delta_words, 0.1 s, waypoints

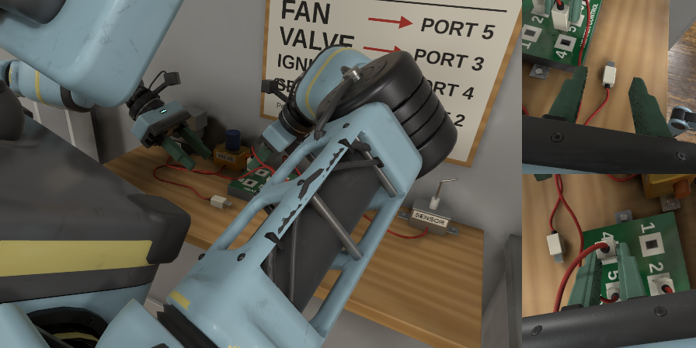R 10 358 682, -50 82 27, 47 0 88, 17. L -108 344 664, 74 57 -35, -43 0 -90, 44. Base. Camera 433, 2 49 87, 100 -5 0

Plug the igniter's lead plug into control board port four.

R left 1 down 6 near 2 tipaway 0 close 17 L right 0 tipaway 0 B500500500
